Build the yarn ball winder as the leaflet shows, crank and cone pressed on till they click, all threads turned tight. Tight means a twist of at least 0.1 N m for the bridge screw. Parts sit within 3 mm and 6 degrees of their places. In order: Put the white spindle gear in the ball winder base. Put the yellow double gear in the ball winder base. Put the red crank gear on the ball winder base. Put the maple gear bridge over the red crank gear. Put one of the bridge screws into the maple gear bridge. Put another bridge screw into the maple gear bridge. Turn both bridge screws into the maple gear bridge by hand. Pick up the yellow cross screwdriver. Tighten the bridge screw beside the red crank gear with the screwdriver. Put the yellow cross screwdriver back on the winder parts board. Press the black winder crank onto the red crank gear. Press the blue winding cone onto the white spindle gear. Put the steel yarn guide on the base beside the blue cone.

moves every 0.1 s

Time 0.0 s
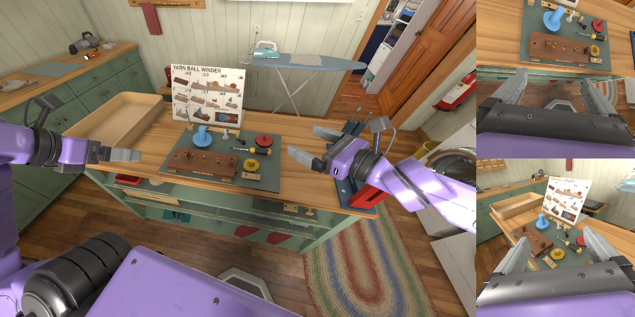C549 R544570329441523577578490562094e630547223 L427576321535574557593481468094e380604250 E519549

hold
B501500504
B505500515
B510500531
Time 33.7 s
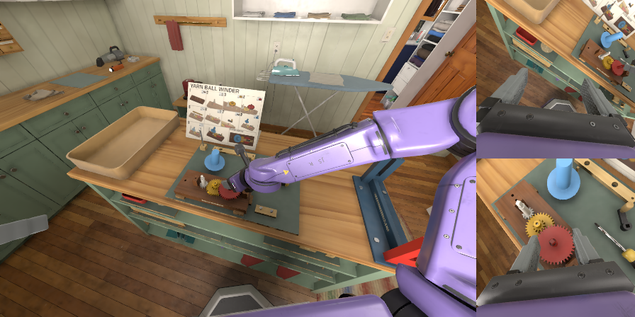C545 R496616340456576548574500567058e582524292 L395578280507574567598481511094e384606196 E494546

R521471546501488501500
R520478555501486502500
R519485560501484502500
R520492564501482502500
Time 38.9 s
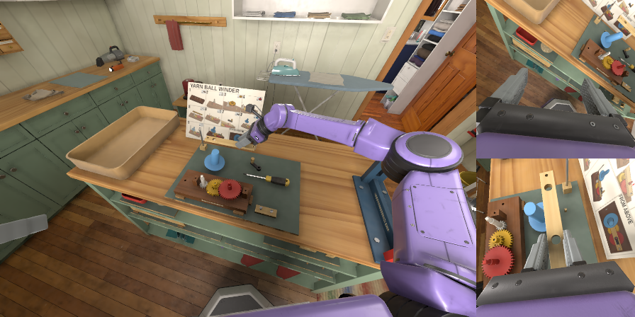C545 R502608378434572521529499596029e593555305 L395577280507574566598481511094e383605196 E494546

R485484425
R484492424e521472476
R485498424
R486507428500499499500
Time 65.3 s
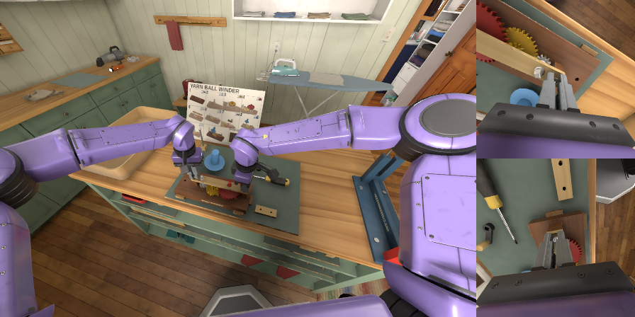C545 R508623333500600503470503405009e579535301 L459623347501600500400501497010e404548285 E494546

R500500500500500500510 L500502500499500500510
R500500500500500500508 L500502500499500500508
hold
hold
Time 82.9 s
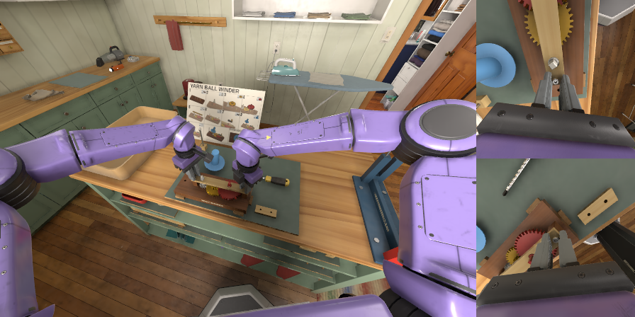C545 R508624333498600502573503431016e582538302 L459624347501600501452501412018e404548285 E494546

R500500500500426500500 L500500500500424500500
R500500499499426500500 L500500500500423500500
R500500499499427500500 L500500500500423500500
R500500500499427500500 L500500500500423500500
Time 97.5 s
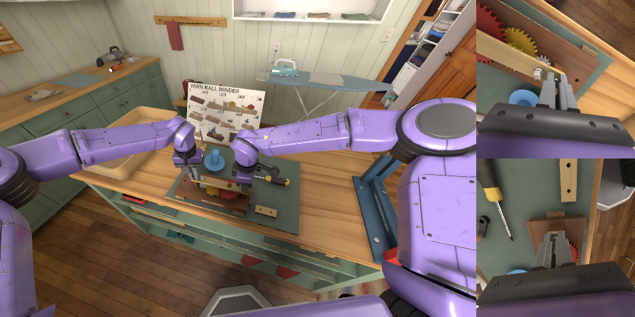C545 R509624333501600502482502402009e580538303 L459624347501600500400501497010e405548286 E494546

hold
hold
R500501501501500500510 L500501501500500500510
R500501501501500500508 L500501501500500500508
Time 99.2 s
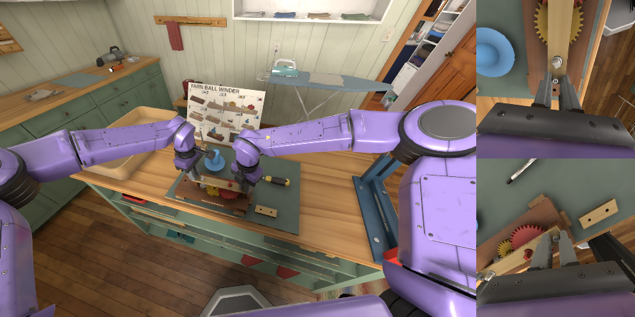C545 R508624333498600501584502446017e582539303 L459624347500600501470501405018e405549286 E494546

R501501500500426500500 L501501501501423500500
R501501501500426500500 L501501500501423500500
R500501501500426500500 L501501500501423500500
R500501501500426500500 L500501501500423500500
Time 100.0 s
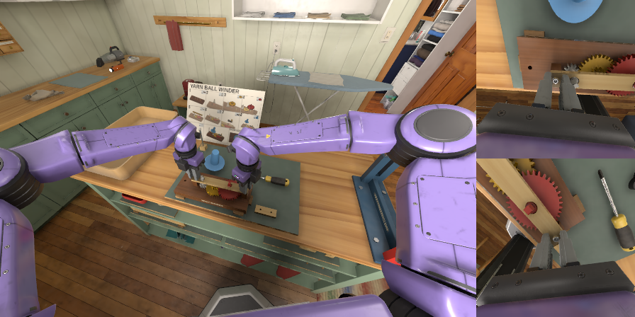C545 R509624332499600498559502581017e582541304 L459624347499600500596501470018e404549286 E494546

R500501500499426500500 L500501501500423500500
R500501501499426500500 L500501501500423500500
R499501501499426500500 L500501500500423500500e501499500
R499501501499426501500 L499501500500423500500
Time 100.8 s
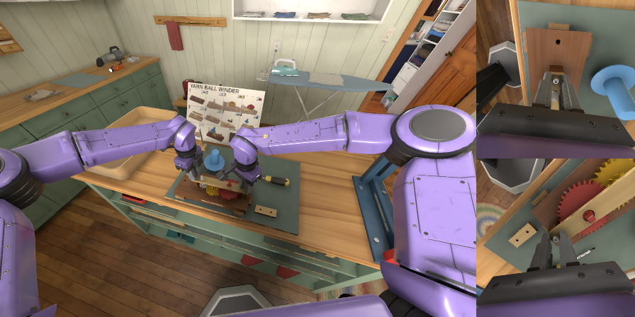C545 R509624333502600498423503563017e581541304 L459624347500600499529501596017e404550286 E494546

R500501500499426500500 L500501500500423500500
R500501500500427500500 L500501500499424500500
R500501500500435500500 L500501500499432500500
R499501500500446500500 L499501500499444500500
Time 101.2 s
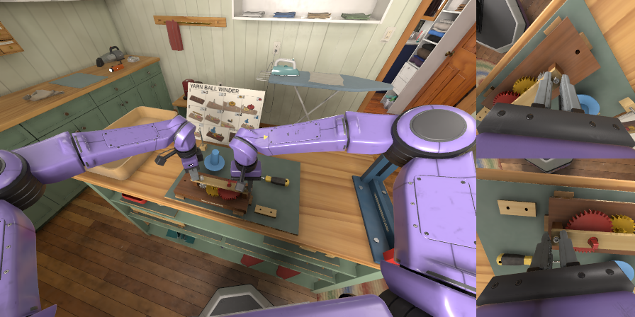C545 R509624333502600500400502494017e581541304 L459624347500600499454501589018e404551286 E494546

R499501501500463499500 L499501500500462500500
R500501500 L499501500500478500500
hold
hold
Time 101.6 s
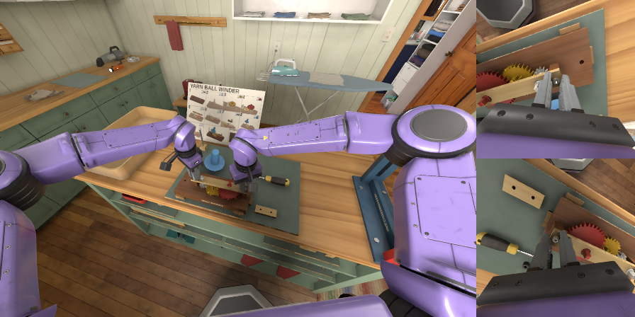C545 R509624333502600501407503463017e581541304 L459624347501600499428501569017e403551286 E494546

hold
R501501500500500500483 L499501500500500500483
hold
hold
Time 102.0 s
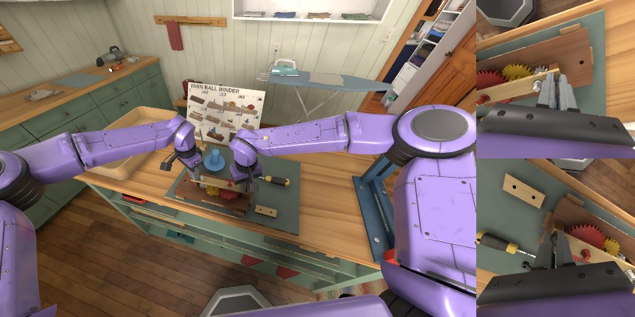C545 R509624333502600501408502462009e581541304 L459624347501600499427501568010e403551286 E494546

hold
hold
R500501500500509500500 L500501499499509500500
R500501500500520500500e498497499 L500501499499521500500
R500501500500537500500 L500501499500539501500
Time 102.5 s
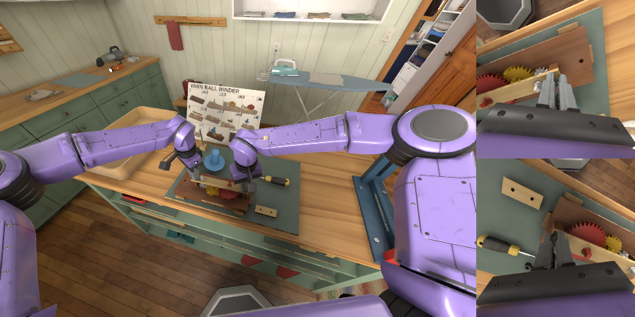C545 R509624333502600501404502471009e581541304 L459624347501600499434501575010e403551286 E494546

R500501500500553500500 L499501499500555500500
R500501500500565500500 L499501500500568500500
R500501500500571500500 L499501500500574500500
R500501499500574500500 L499501500500577501500
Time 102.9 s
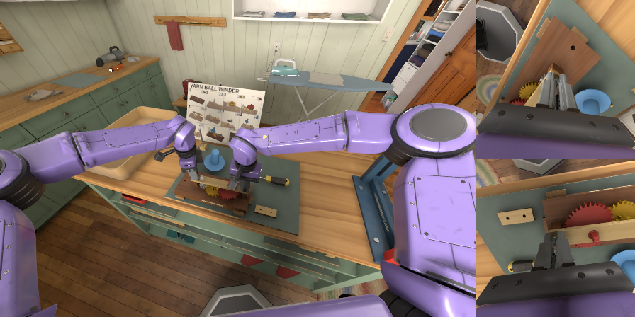C545 R509624333502600499405502532009e581541304 L459624347500600499493501600010e404551286 E494546

R500501499500574500500 L499501500500577501500
R500501499500575500500 L499501500500578501500
R500502499500575500500 L499501500500578500500
R500502499500575500500 L499501500500578500500
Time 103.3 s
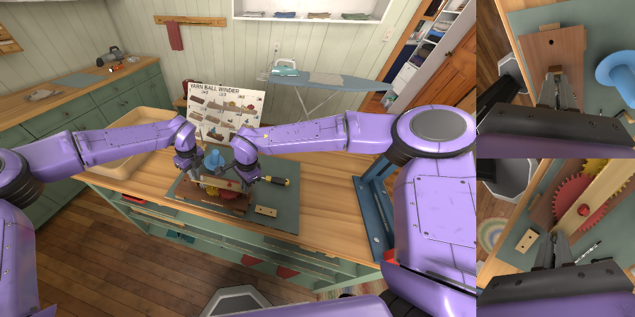C545 R508624333501600498453502588009e581541304 L459624347499600499565501576010e404550286 E494546

R500502499500575500500e501499499 L499501500500578500500
R500502499500575500500 L499501501500578500500
R500502499500575500500 L499501501500578500500
R499502499500575500500 L500501501501578500500
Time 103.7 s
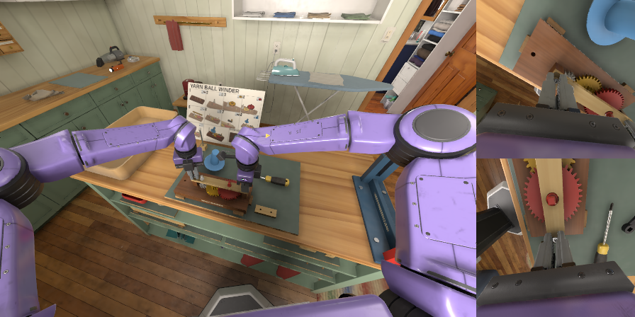C545 R508624333499600498526502596009e582541304 L459624347499600500600501507010e404549286 E494546

R499502500500575500500 L500501501501578500500
R499502500500575500500 L500501501501578500500
R499502500500575500500 L500501501501578500500
R499502500500575500500 L500501501500578500500
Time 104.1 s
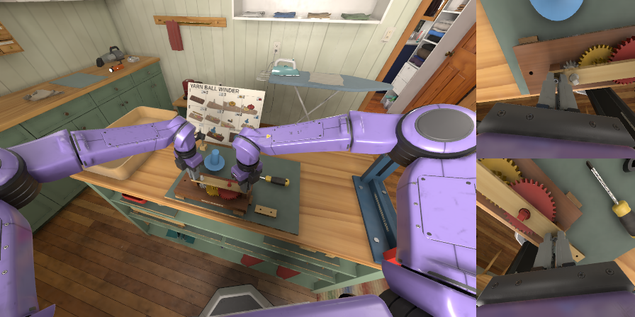C545 R508624333498600499585502552009e582541304 L458624347500600501575501434010e404549286 E494546

R499502500500575501500 L500501501500578500500
R499502500500575501500e499495498 L500501501500578500500
R499502500500575501500 L500501501501577500500
R499502500500575500500 L501501501500577500500
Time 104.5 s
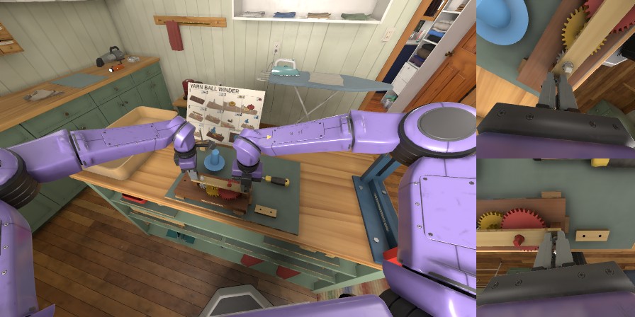C545 R508624333498600501598503479009e582540303 L458624347500600501507501400010e404548286 E494546

R499502500500575500500 L501501500500577500500
R499502501501575500500 L501501500500578500500
R500502501501575500500 L501501500500578499500
R500502501501575500500 L501501500500578499500
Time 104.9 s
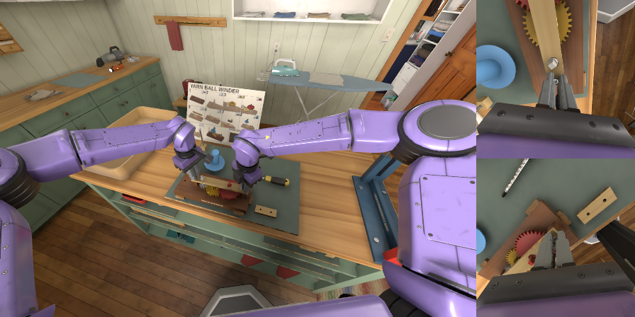C545 R509624333499600502557502418009e581538303 L458624347500600500434501425010e404548286 E494546

R500502501501574500500 L501501500500577499500
R500502501501566500500 L500501500500568499500
R500502501501556500500 L500501500500557500500
R500502501501539500500 L500501500500539500500
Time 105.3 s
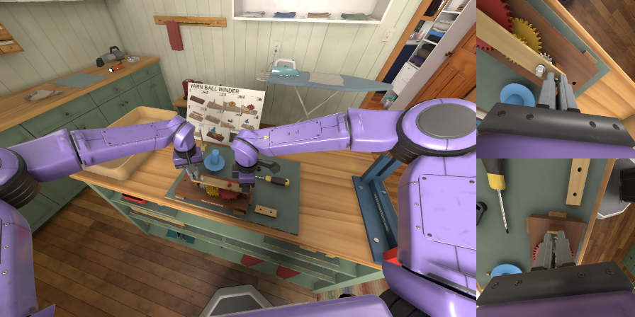C545 R509624333500600502495502400009e580538303 L458624347501600500401501484009e405548286 E494546

hold
hold
hold
hold
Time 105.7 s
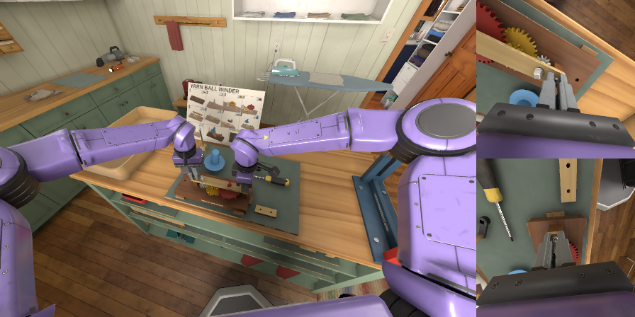C545 R509624333501600502482502402009e580538303 L459624347501600500400501497009e405548286 E494546

hold
R500500500500500500500
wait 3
R500500500500500500510 L500501500500500500510
R500500500500500500508 L500501500500500500508
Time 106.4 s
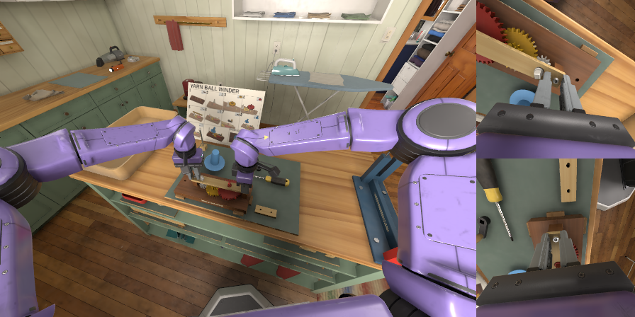C545 R509624333501600502482502402019e580538302 L459624347501600500400501498019e405548286 E494546

hold
R500501501501494500500 L500501500500493500500
R500502501501484500500 L500501500500482500500
R500502501501467500500 L500501500500465499500
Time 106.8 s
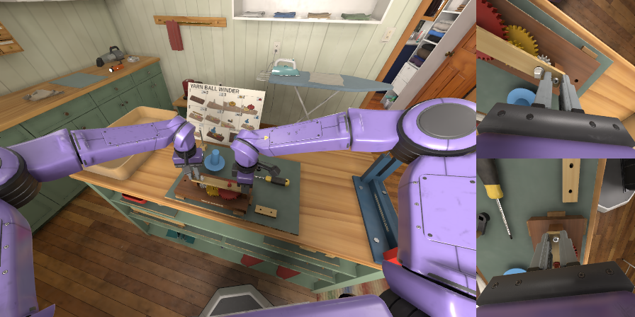C545 R509624333500600503489503401017e580538303 L459624347501600500401501489018e405548286 E494546

R500502501500450500500 L500501500500448499500
R500502500500437500500 L500501500500436499500
R500502500500430500500 L501502500500428500500
R500502500500426500500 L501502501500425500500
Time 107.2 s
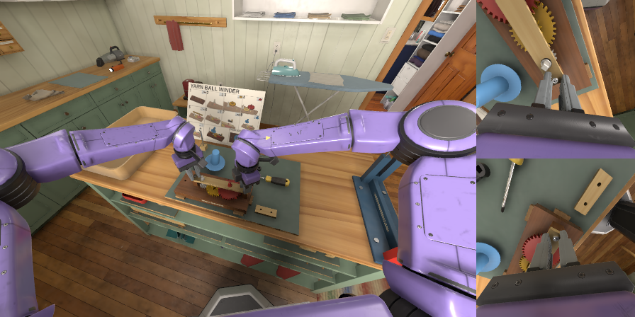C545 R508624333498600502549503413017e582539303 L459624347501600501426501433018e404548286 E494546

R501502500500425499500 L501502501500424500500
R501502501500425499500 L501502501500424500500
R501502501500425500500 L501502501500423500500
R501502502500425500500 L501502501500423500500
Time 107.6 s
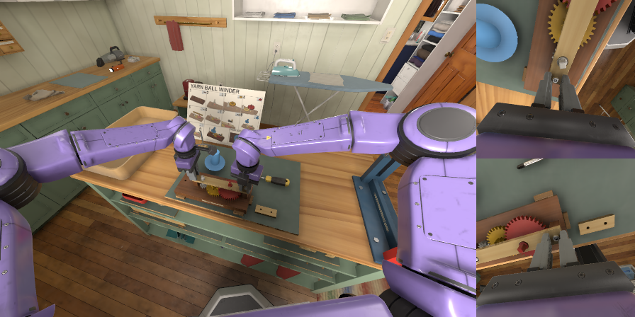C545 R508624333498600501596502471017e583540304 L459624347500600501495501400018e405549286 E494546

R501502502500424500500 L501502501500423500500
R501502501500424500500 L502502501501423500500
R501502501499424500500 L501502501501423500500
R500502501499425500500 L501502501501423500500
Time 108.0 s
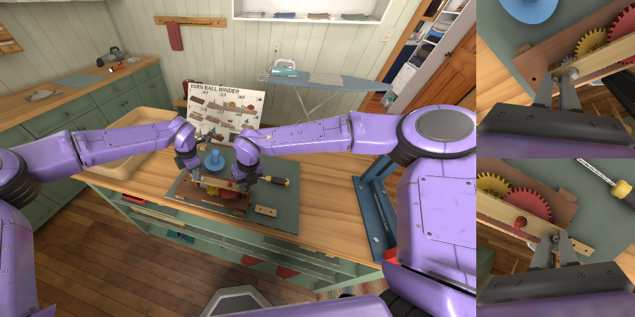C545 R509624333498600499589502546017e583541304 L459624347499600501567501426017e404549286 E494546

R500502501499425500500 L500502502500423500500
R499502502500425500500 L500502502500423500500
R499502502499424500500 L500502502500423500500
R499502502499424500500 L500502502500423500500
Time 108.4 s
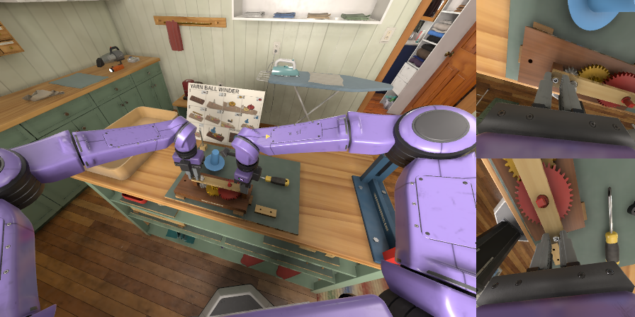C545 R509624333500600498531502595017e582541304 L459624347499600500600501496017e404550286 E494546

R500502501499424500500 L500502502500423500500
R500502500499424500500 L499502502500423500500
R500502500499424500500 L499502501500423500500
R499502500499425500500 L499502501500423500500
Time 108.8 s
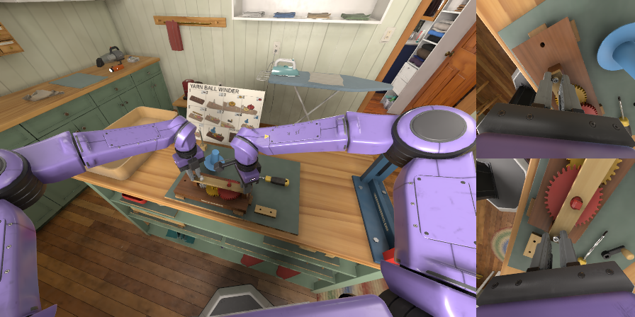C545 R509624333501600498456502590017e581542305 L459624347499600499574501568017e404550287 E494546

R499502500499425500500 L499501501500423501500
R499502500499425499500 L499502501500423501500
R499502501499424499500 L498502501500423501500
R500502501499424499500 L499502501500423500500
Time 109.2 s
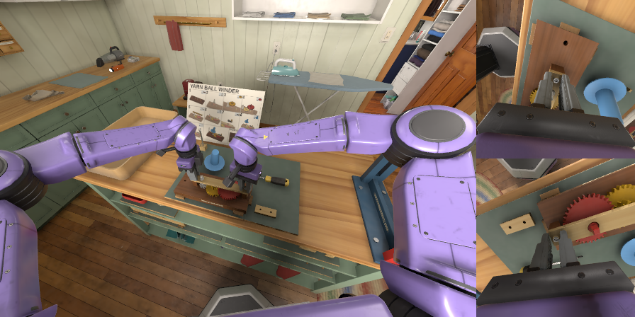C545 R509624333502600500406502533017e581542305 L459624347499600499504501600017e404551287 E494546

R500502500499424499500 L499502501500424500500
R500502500499431499500 L499502501500430500500
R500502500499442499500 L499501500500441500500
R500502501499459499500 L499501500499457500500
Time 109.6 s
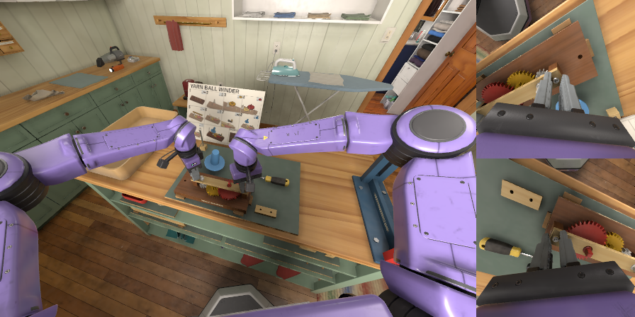C545 R509624333502600501406502466017e581542305 L459624347500600499439501579017e403552287 E494546

R500502500500476500500
R500502500
hold
hold
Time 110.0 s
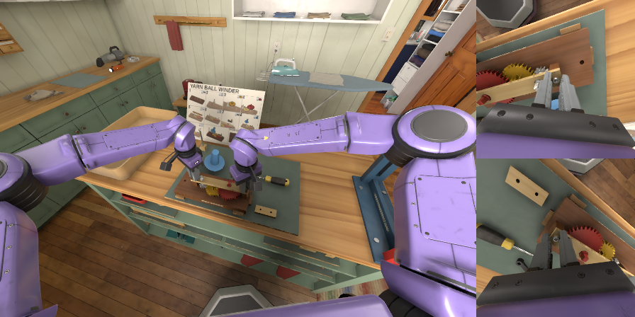C545 R508624333502600502412502452017e581541304 L459624347501600499427501568017e403553286 E494546

R500502499500500499483 L499502500500499500483
hold
L499502499500500500500
hold
hold
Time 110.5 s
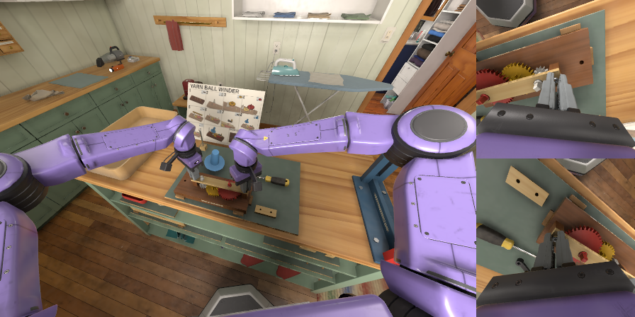C545 R508624333502600502413502452009e581541304 L459624347501600499426501568009e403553286 E494546

R500502500499507499500e497497499 L499502499500505500500
R500502500499518500500 L499502499500511500500
R501502500500536500500 L499502499499520500500
R500502500500554500500 L499502499499529501500
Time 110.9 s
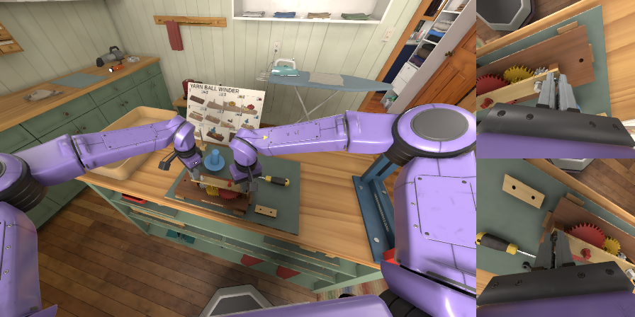C545 R509624333502600501405502469009e581541304 L459624347501600500434501575009e403553286 E494546

R500502499500568500500 L499502499499537501500
R500502499500575499500 L499502499499541501500
R500502499500579499500 L499502500500543500500
R500502499500580499500 L499502500500544500500
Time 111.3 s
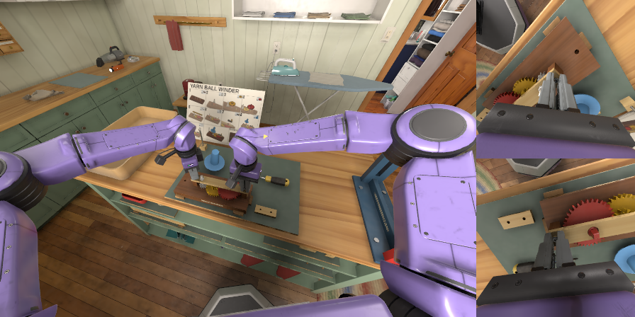C545 R508624333502600499409502541009e581541304 L459624347500600499469501595009e403552286 E494546

R500502499500580500500 L499502500500544500500
R500502499500580500500 L499502500499544500500
R499502499500580500500 L499502500499544500500
R499502499500580500500e501498499 L499502500499544501500
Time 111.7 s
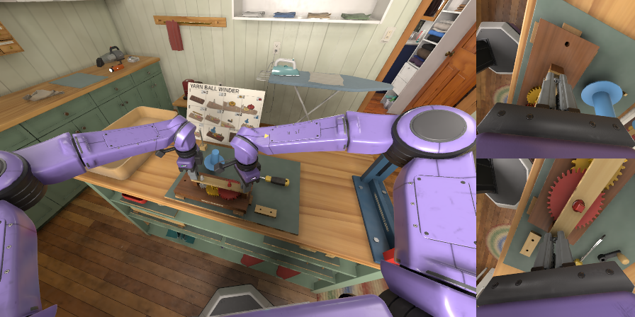C545 R509624333500600498467502594009e581542304 L459624347500600499512501599009e403552287 E494546

R499502499500581500500 L499502500500544501500
R499502499500581500500 L499502500500544501500
R499502499500581500500 L499502500500545500500
R499503500500580500500 L499502500500545500500
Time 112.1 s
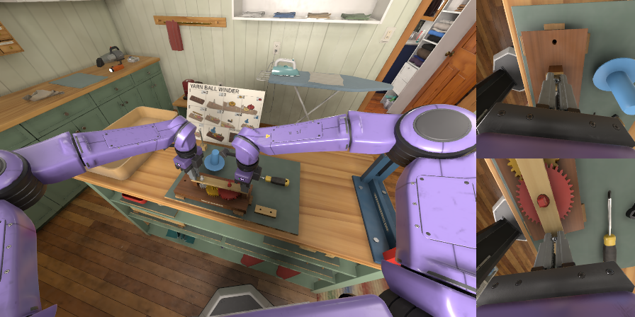C545 R508624333499600499546502589009e582541304 L458624347499600500553501585010e404551286 E494546

R499503500500580500500 L499502500500545500500
R499503500500580501500 L499502501500544500500
R499503500500573501500 L499502500500541500500
R499503500500563501500 L500502500499535501500
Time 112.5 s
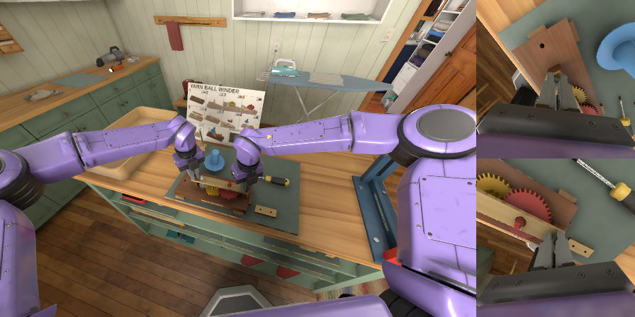C545 R508624333497600500595503531009e583541304 L458624347499600500583501555010e404551286 E494546

R499503500499545500500 L500502500500525501500
R499503500499528500500
L500502500500508500500
hold
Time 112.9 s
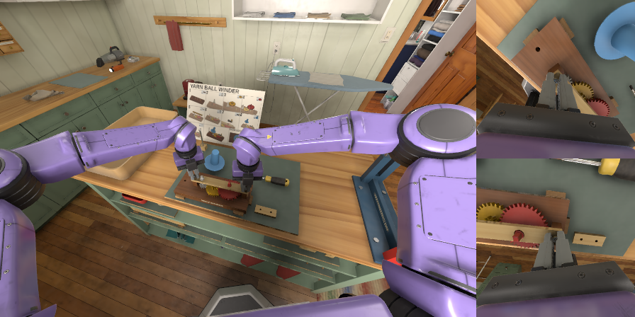C545 R508624333498600500600502502009e583540304 L458624347499600500591501541010e404550286 E494546

hold
hold
R499500501500500500500 L499500501500500500500
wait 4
R500500500500500500500 L500500500
hold
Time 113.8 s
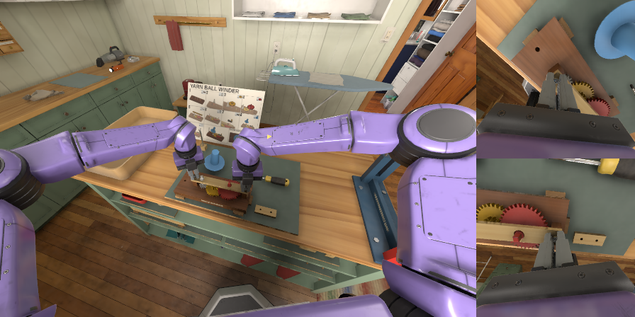C545 R508624333498600500600502501009e583540303 L458624347499600500591501541010e404550286 E494546

hold
hold
R499500500500500500513 L499500500500500500513
hold
hold
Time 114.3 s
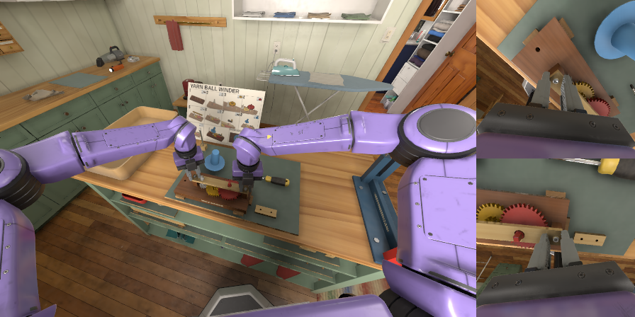C545 R508624333498600500600502501022e583540303 L458624347499600500591501541023e404550286 E494546

R500500500
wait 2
R500492500500502500500 L501491500500501500500
R500485500 L499482500500502500500
R503480501499505501500 L492470500503504500500
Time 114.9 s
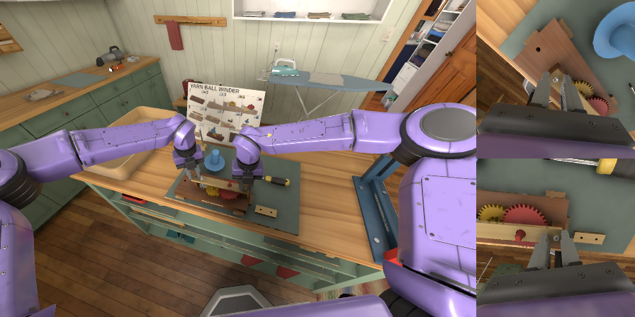C545 R509622333498600500600502500022e583540303 L458622346499600500592501540023e404549285 E494546

R507480503499507502500 L482464500507507500540
R512485505497512504500 L473462500512511500540
R516491508496517506500 L466464501516515500540
R518496510494521507500 L465468501518518500532
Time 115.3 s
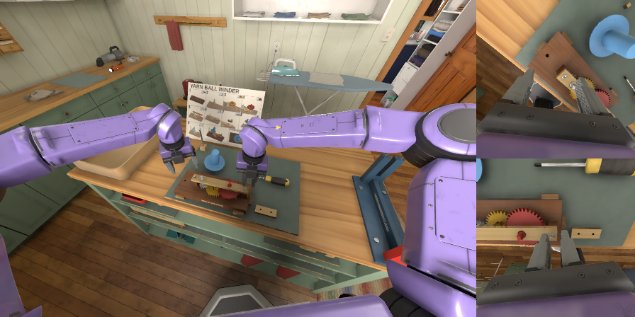C545 R512617335493600498599506488022e587539301 L451611347500599512596497529090e398545279 E494546

R519499510494523508540 L465471502519519500500
R518500510493524508500 L467474502520519500500
R517501509494525509500 L468475502520519500500
R515502509493525509500 L470476502520519500500
